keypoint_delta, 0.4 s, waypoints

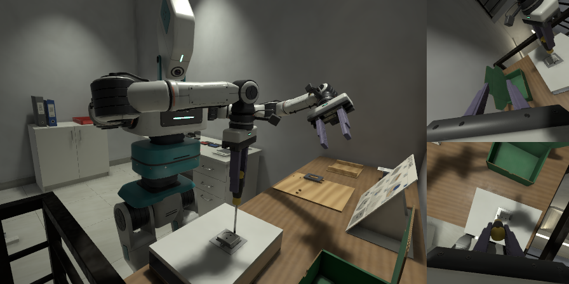R 80 254 564, 1 100 0, -51 0 -86, 33. L 346 112 583, -25 48 -84, -62 58 52, 50. Base. Camera 1296, 1 23 97, 100 -4 0

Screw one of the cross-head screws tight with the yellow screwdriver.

R502503501514500457483500541 L500500500 B500500500
